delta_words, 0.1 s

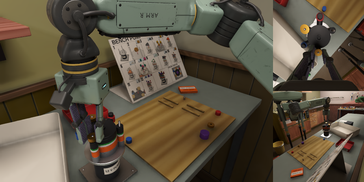R -105 277 323, 0 100 0, 97 0 -26, 21. Base. Camera 1237, -1 47 88, 100 2 0

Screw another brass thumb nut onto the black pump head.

R right 0 cw 32 close 8 B500500500
